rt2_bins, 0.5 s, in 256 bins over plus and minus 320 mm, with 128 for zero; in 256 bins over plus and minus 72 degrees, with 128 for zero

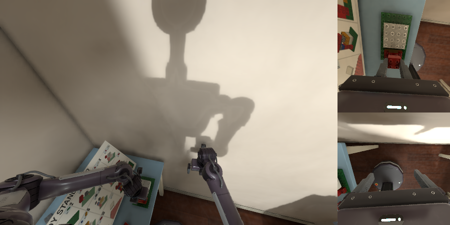R 421 -139 147, 0 0 -100, 0 -100 0, 110. L 282 185 87, 0 0 -100, -8 -100 0, 30. Base. Camera 138 9 872, 73 8 -68, 10 -99 0

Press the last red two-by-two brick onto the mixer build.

0 128 128 128 128 128 128 0 128 128 126 128 128 128 213 128 128 128
